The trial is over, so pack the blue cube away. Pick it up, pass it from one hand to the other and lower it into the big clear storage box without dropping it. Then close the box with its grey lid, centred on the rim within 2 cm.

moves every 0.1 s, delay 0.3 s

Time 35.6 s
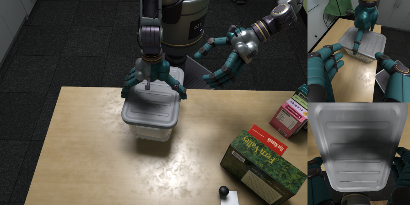C555 R500746433501600498402501518202t500357715i537639719m500639719r463639719e503566497 L556707438421559481477500597123t500577732i537426734m500426735r463426735e669635556

hold
hold
hold
Rt500510505i500493503m500495503r500494503
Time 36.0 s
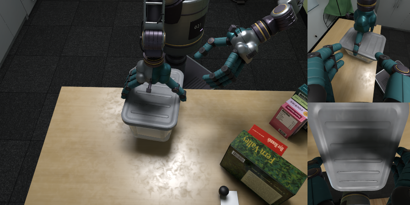C555 R500749433498600500402498518202t500357715i537639719m500639719r463639719e506567494 L557707438421559481477500597123t500577732i537426734m500426735r463426735e669635556

Rt500499500i500500501m500500501r500500501
Rt500499499i500501499m500501499r500501499
R500497502t500499498i500502498m500501498r500501498
R500491502t500499498i500502498m500502498r500502498
R500483502t500498497i500503498m500503498r500503498
R500472502t500494495i500507497m500508497r500508497
R501465503499500500500t500496496r500507497
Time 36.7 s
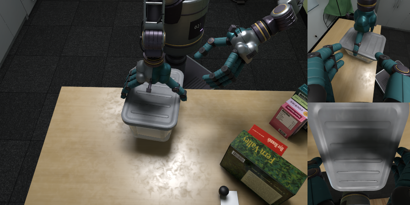C555 R500749434498600500402498518202t500354713i537641718m500641718r463641718e506567494 L556707438421559481477500597123t500577732i537426734m500426735r463426735e669635556

R501461507496500501500m500504498
R501461513493500501500t500500499
R501464518491500501500e463481547
R501468519490500501500e454487547
